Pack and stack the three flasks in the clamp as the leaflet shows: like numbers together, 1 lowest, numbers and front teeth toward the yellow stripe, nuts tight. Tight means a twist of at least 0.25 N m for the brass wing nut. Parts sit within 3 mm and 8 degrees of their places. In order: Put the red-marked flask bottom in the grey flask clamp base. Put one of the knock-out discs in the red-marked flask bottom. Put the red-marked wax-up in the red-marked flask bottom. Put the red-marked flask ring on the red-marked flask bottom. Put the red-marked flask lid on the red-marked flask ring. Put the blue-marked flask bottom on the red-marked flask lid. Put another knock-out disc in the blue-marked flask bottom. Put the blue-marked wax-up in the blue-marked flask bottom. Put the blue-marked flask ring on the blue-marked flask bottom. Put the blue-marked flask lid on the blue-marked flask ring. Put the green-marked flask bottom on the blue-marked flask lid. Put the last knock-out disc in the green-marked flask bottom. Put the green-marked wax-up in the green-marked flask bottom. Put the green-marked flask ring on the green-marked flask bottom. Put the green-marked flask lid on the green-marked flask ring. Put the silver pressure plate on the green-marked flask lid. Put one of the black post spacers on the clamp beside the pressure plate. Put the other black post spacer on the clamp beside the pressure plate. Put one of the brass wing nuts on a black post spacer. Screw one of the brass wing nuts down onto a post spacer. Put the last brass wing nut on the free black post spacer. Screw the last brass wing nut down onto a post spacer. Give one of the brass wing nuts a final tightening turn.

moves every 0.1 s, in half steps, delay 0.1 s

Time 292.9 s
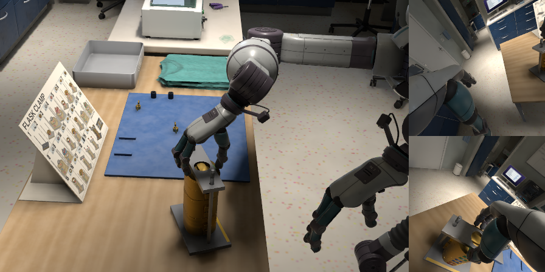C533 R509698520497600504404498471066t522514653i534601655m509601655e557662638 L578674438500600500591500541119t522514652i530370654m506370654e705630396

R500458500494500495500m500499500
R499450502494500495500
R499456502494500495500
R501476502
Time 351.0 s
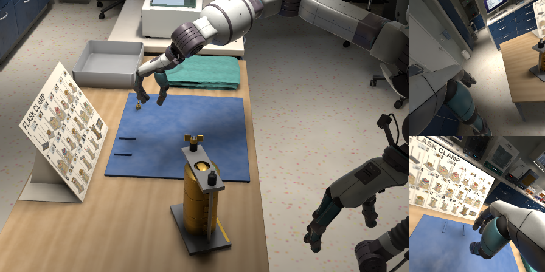C533 R465709629500600501406500534033t521531653i534585654m509585655e582636689 L578674438500600500591500541119t522514652i530370654m506370654e706629397

R468542603498484501500
R470542603499484502500
R470542603501482502500
R470542603501482502500e515534523
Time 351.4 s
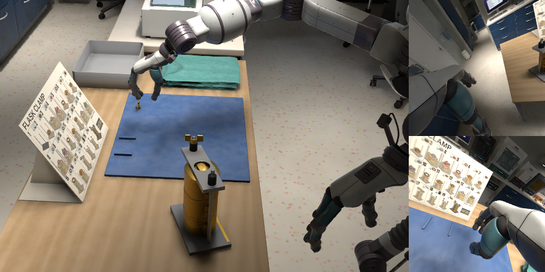C533 R459718650500600500402500522033t521531653i534585654m509585655e586643696 L578674438500600500591500541119t522514652i530370654m506370654e706629397

R468540603500482500500e513528515
R468540603498484501500e505532509
R468540603499484502500e499536504
R470542597499484502500
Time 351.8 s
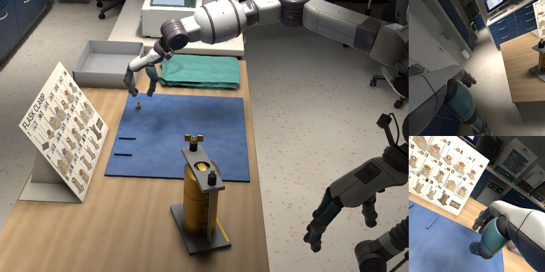C533 R453725669501600500401501511033t521531653i534585654m509585655e587648698 L578674438500600500591500541119t522514652i530370654m506370654e706629397

R474548587501484502500
R481554562500488500500
R489546534
R495528512
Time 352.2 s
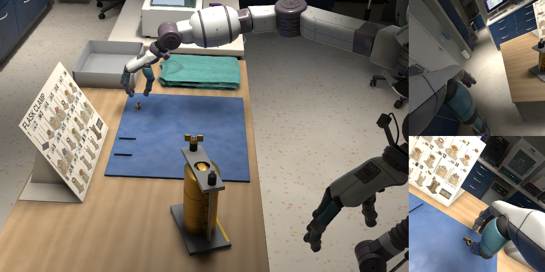C533 R448736685501600499400501501033t521531653i534585654m509585655e585659696 L578674438500600500591500541119t522514652i530370654m506370654e706629397

hold
hold
hold
R500502500
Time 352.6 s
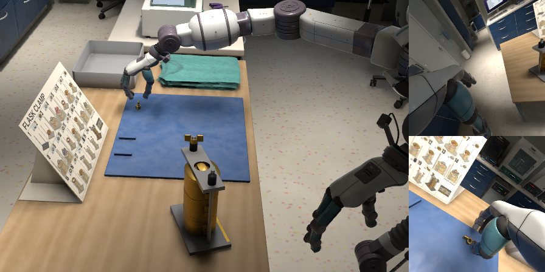C533 R448737685500600500400500501033t521531653i534585654m509585655e585660695 L578674438500600500591500541119t522514652i530370654m506370654e706629397

hold
hold
hold
R500500500
R499512498501498502500
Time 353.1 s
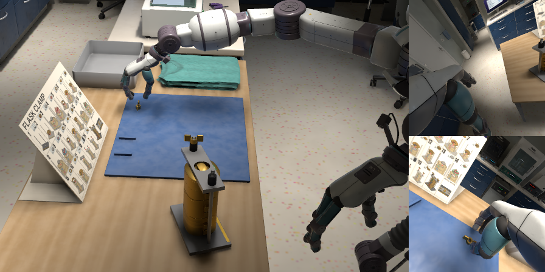C533 R448737685500600500400500501033t521531653i534585654m509585655e585660695 L578674438500600500591500541119t522514652i530370654m506370654e706629397

R499526496500496500500
R499538496e493514492
R499540498500498500500e494512493
R500536500
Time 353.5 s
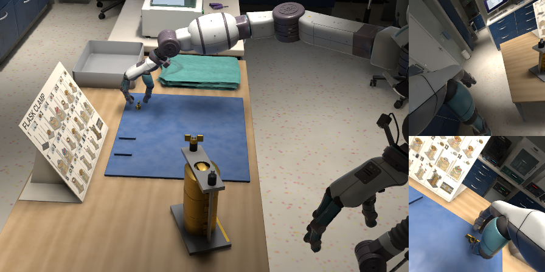C533 R448744685500600500400500499033t521531653i534585654m509585655e584662694 L578674438500600500591500541119t522514652i530370654m506370654e706629397

R500526500
R500514500
hold
hold
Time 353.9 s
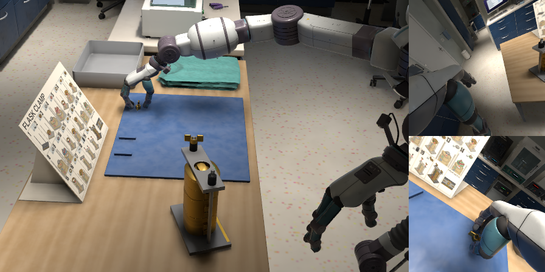C533 R448747685500600500400500499033t521531653i534585654m509585655e584664694 L578674438500600500591500541119t522514652i530370654m506370654e706630397

hold
hold
R500502500
hold
R500504500
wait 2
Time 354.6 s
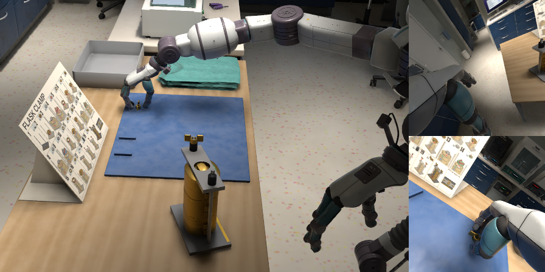C533 R448748685500600500400500499033t521531653i534585654m509585655e584664694 L578674438500600500591500541119t522514652i530370654m506370654e706630397

hold
R500500500t500503500i500497500m500496500
Rt500504500i500496500m500495500
Rt500504500i500496500m500495500
Rt500504500i500496500m500494500
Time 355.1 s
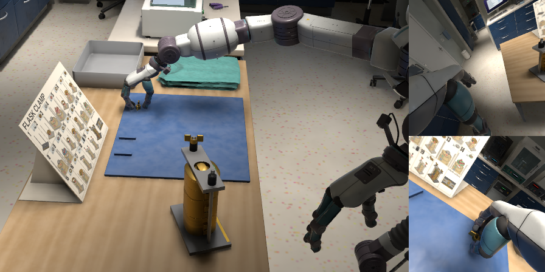C533 R448748685500600500400500499027t522534653i534582654m509581655e584664694 L578674438500600500591500541119t522514652i530370654m506370654e706630397

Ri500496500m500495500
Rt500503500i500496500m500495500
Rt500503500i500496500m500494499
Rt500504500i500496500m500494500
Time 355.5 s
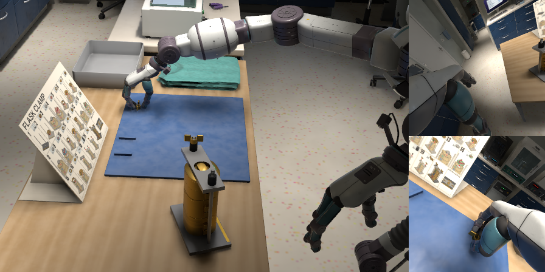C533 R448748685500600500400500499018t522538653i534577654m509575655e584664694 L578674438500600500591500541119t522514652i530370654m506370654e706630397

Rt500504500i500496500m500495500
Rt500499500i500496500m500501500
Ri500495500m500501499
Ri500495500
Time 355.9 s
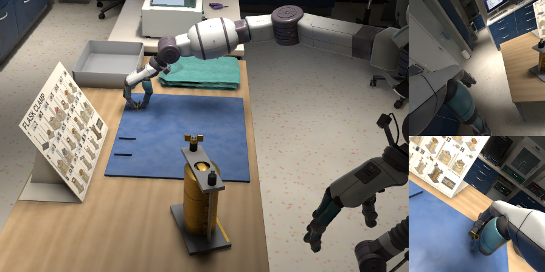C533 R448748685500600500400500499014t522538653i534572655m509573655e584664694 L578674438500600500591500541119t522514652i530370654m506370654e706630397

Ri500497500
Rt500506499i499499499m500498499
Rt500509498i499499499m500496499
hold
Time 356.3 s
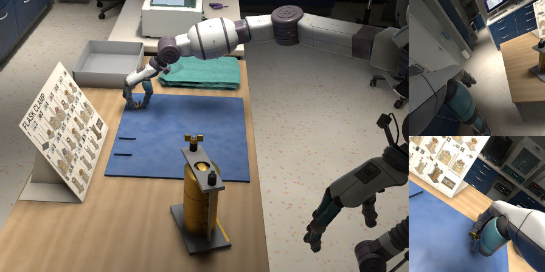C533 R448748685500600500400500499012t522539653i533571654m509572654e584664694 L578674438500600500591500541119t522514652i530370654m506370654e706630397

Ri499497499
Rt501509498i499495498m500496498
Rt501510498m499495498
hold
